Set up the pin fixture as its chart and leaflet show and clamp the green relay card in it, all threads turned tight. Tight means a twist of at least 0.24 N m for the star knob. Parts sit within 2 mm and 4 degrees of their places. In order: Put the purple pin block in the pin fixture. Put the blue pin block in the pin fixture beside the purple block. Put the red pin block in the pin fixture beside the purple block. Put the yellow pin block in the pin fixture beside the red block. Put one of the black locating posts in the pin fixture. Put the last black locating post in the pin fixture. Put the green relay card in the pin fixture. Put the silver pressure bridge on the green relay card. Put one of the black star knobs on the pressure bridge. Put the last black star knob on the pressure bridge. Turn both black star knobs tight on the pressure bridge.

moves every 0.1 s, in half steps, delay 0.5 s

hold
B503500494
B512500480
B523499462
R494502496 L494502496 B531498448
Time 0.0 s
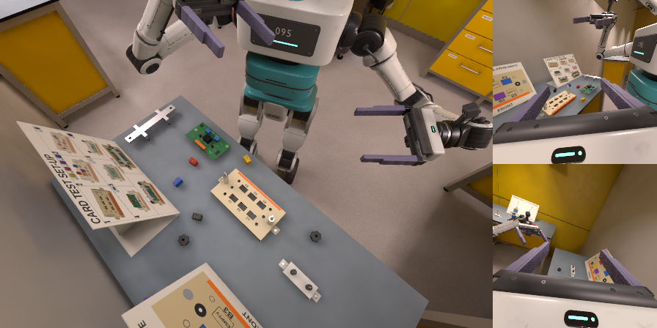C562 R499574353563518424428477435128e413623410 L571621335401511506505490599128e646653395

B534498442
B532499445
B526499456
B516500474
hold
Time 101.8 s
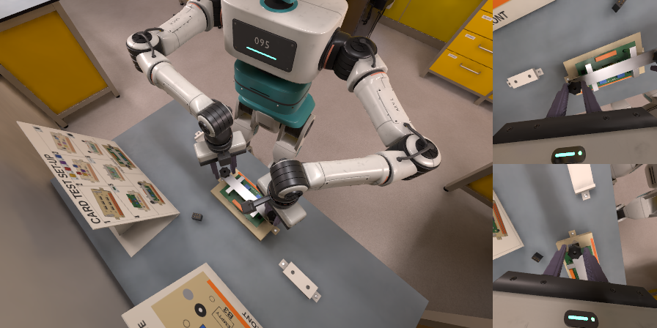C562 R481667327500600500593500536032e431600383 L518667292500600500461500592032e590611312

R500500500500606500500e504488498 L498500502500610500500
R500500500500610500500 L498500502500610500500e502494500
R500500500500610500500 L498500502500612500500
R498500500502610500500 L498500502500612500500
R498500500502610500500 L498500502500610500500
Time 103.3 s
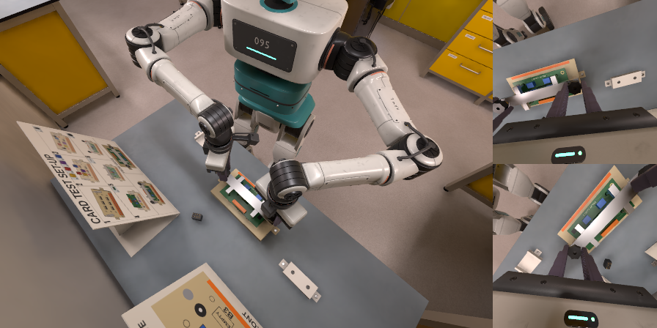C562 R481667327500600500472500404032e431596383 L518667292500600500561500421032e590610312

R500500502502612500500 L500500500500412500500e500496500
R500500502502612500500 L500500500500394500500
R500500502500610500500 L500500500500390500500
R500500502500610500500e504482502 L500500500500390500500
R500500502500610500500 L500500500500390500500e502500500
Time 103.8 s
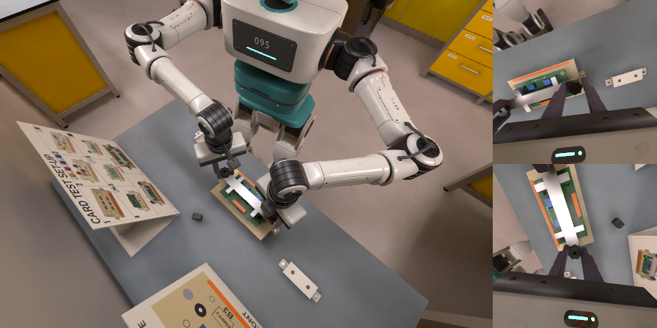C562 R481667327500600500401500485032e432594383 L518667292500600500565500424044e590610312

R500500502500610500500 L500498500500390500500
R502500502500610500500 L500498500500390500500
R502500502500610500500 L498500502500390500500
R502500500500602500512 L500500500500390500500
R502500500500564500500 L500500500500390500500
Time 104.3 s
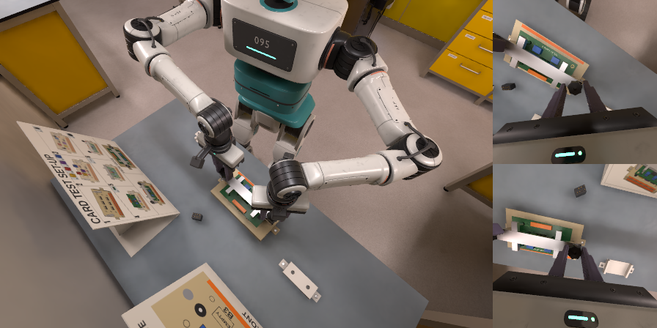C562 R481667327500600500438500579032e432590384 L518667292500600500599500514044e590610312

L500500500500390502500
L500500500498390500500
R498500500500500500500 L502500500500390500500
L500500500500390500500e502496500
R500500500500492500500 L500500500500388500500
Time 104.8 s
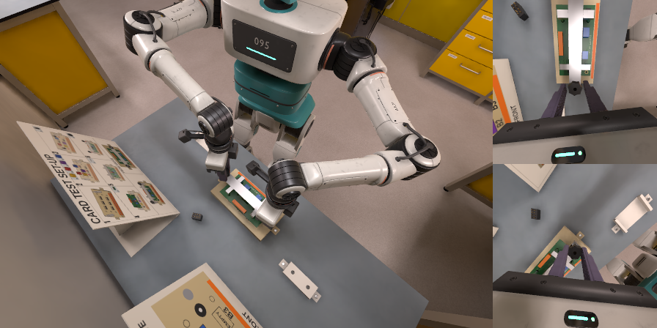C562 R481667327500600500530500595032e433587384 L518667292500600500538500592044e589610312

R500500500500454500500 L500500500500390500500
R500500500500412500500 L500500500500390500500
R500500500500394500500 L500500500500390500500
R500500500500390500500 L500500500500390500500
R500500500500390500500 L500500500500390498500
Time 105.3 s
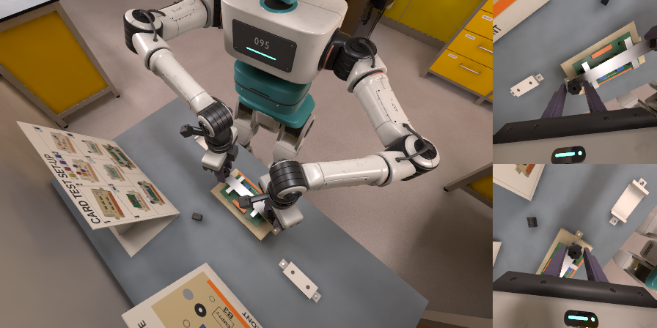C562 R481667327500600500534500594044e433587384 L518667292500600500439500579044e589611312

R500500500500390500500 L500500500500390498500
R500500500500390500500 L500500500498390500500
R500500500500390498500 L500500500498390500500
R500500500500390498500 L500500500500390500500e500498500
R498500500500390500500 L500500500500398500485
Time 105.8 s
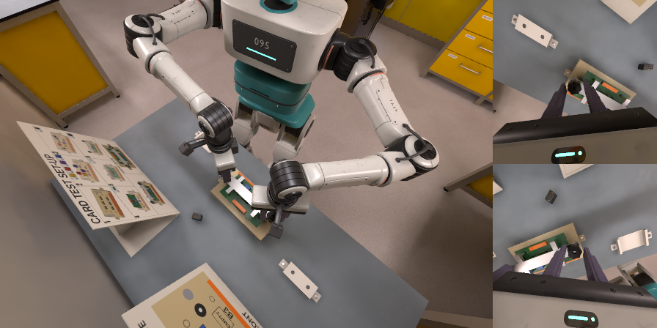C562 R481667327500600500451500587044e432591384 L518667292500600500401500487044e589612312

R500502500500390500500 L500500500500436500500
R502500500498390500500 L500502500502476500500
R500500500498390500500 L500500500
R498500500500390500500
R500500500500390500500
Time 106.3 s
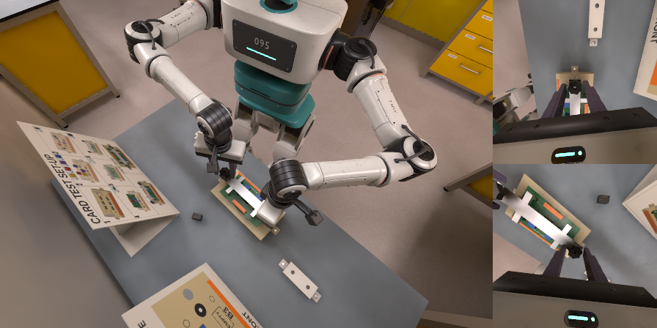C562 R481667327501600501400501501044e432594383 L518667292500600500461500408044e589612312

R502500500500390500500 L500500500500508500500
R500500500500390500500 L500500500500548500495
R500500500500390500500 L500500500500590500500
R498500500500390500500 L500500500500606500500
R500500500500390500500 L500500500500608500500
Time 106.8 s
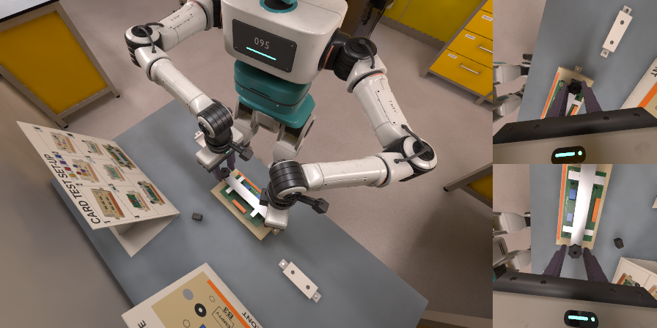C562 R481667327500600501448500414044e431597383 L518667292500600500479500402033e589612312

R500500500500390500500 L500500500500610500500
R500500500500388500500 L500500500500612502500
R500500500500388500500 L500500500500610500500
R500500500500390500500 L498500500500610500500e504490500
R500500500500390500500 L498500500500610502500
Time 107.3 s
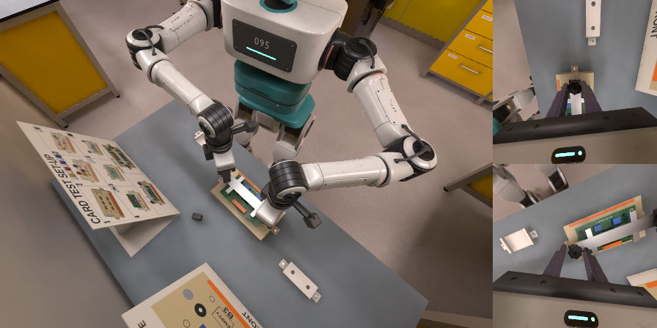C562 R481667327500600500548500412044e431598383 L518667292500600500424500435032e589612312

R500500500500398500485 L498500500500610500500
R500500500500436500500 L498500500500612500500
L498500500502612500500
L498500500502610500500
L498500500500610500500
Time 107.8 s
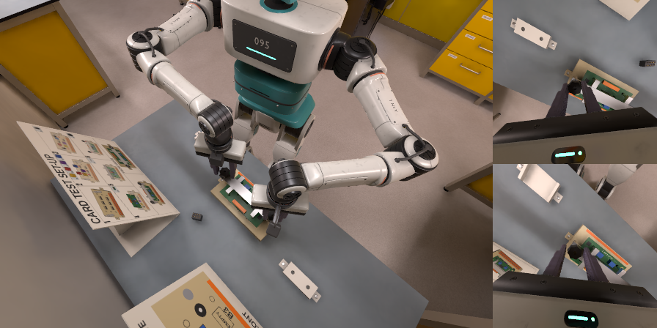C562 R481667327500600500600500498044e431600383 L518667292500600500406500533032e590611312

R500502500500500500500 L498500500500610502500
R500502500500508500500 L498500502502610502500
R500502500500546500495 L498500502502610500500
R500502500500588500500 L498500502502610500500
R500502500500606500500e502486500 L498500502502612500500
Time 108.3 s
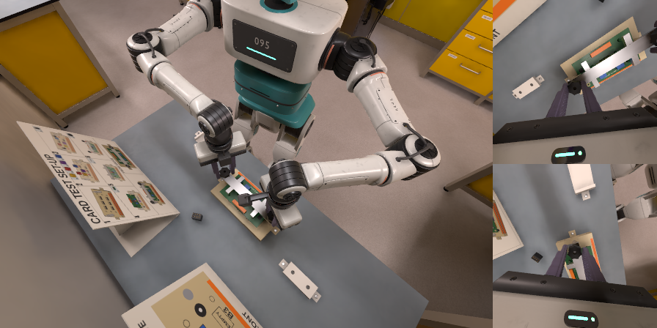C562 R481667327500600500593500536032e431600383 L518667292501600500481500598032e590611312

R500502500500602500500 L498500502502604500500
R500502500500564500500 L498500502502564500500
R498502500500522500500
L498498502500504498500
Le498494500
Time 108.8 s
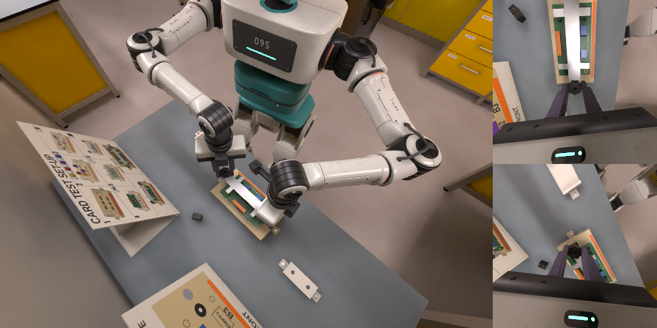C562 R481667327500600500600500502032e431600383 L518667292500600499568501573032e590611312

Re502502498
Le500496500
Re502504498
hold
hold
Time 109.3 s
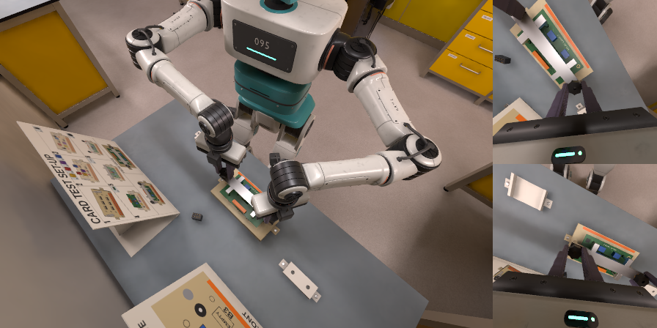C562 R481667327500600500589500455032e431598383 L518667292500600499595500531032e590610312

R498502500500546500500 L498500502502546500500
R498502500500594500500 L498500502502592500500e502490500
R498502500502610500500 L498500502502608500500
R498502500502610500500 L498500502502610500500
R498502500502610502500 L500500502500610500500
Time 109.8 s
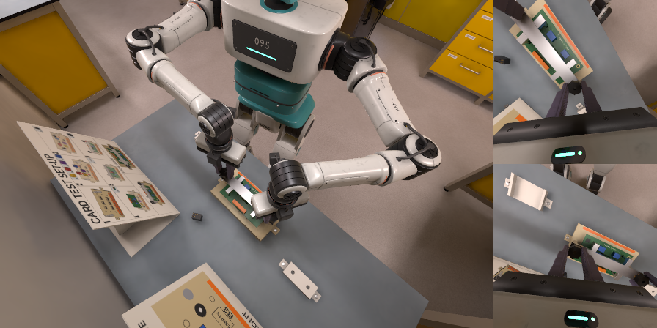C562 R481667327500600500589500455032e431598383 L518667292500600499595500531032e590610312

R498502502502610502500 L500500502500602500511
R498502502500610500500 L500500502500564498500
R498502502500610500500
R498502502502610500500 L500498502500504500500
R498502502502612500500 L500498500500500500500
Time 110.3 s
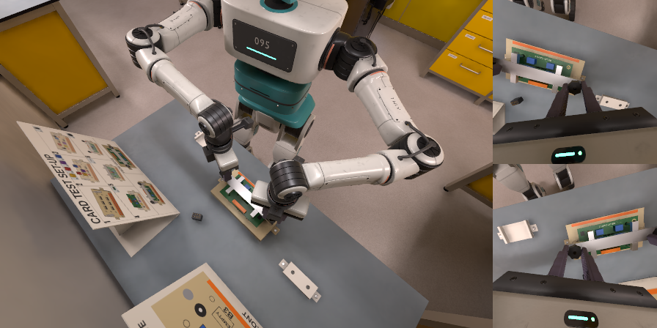C562 R481667327500600500534500406032e431597383 L518667292500600500591500458032e590609312

R498502502502612500500 L500500500
R500502502502610500500 L500500500500492500500
R500502502502610500500 L500500500500454500500
R500502502502610500500 L500500498500412500500
R500502502502610500500 L500500500500392500500
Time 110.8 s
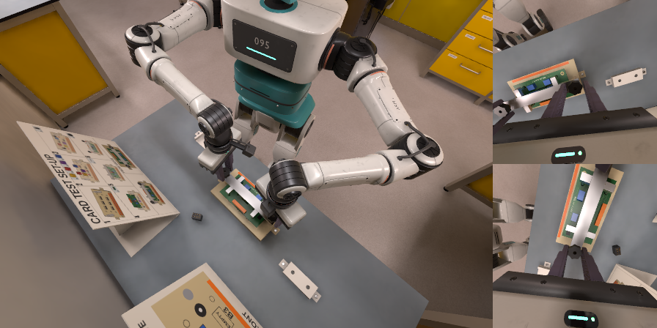C562 R481667327500600500436500423032e431596383 L518667292500600500559500419043e590609312

R500502502502610500500 L500500500500390500500
R500502502500610500500 L500500500500390500500
R500500502500610500500 L500502500500390500500
R500500502500610500500 L500502500500390500500e502494500
R500500502500610500500 L500500500500390500500
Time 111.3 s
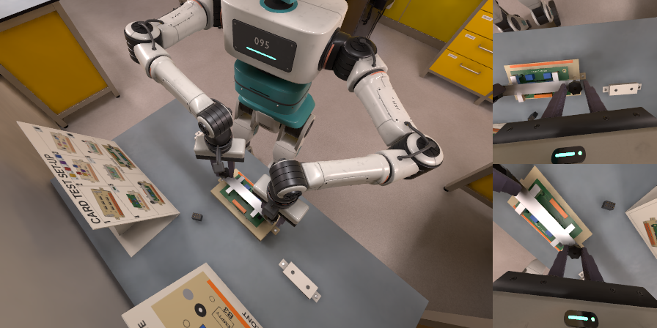C562 R481667327500600500404500527032e432593383 L518667292500600500588500453043e590610312

R500500502500610500500 L500498500500390500500
R500500500500604500511 L498498502500390500500
R500500500500564500500 L498500500500390500500
R500500500500522500500 L500500500500390500500
L502500500500390500500
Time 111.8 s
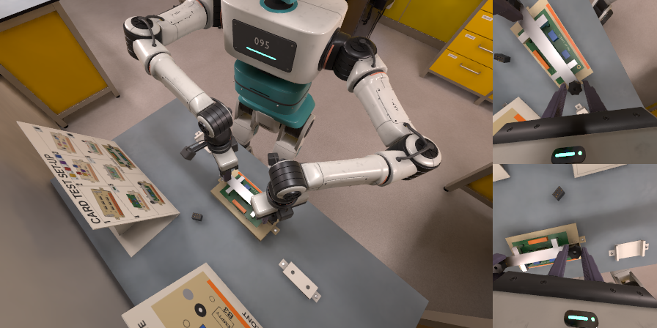C562 R481667327500600500475500597032e432590384 L518667292500600500585500553043e590609312

L502500500498390500500
R500500500 L500500500498390500500
R500500500500492500500 L500500500500390500500
R500500500500454500500 L500500500500390500500
R500500500500412500500 L500500500500390500500
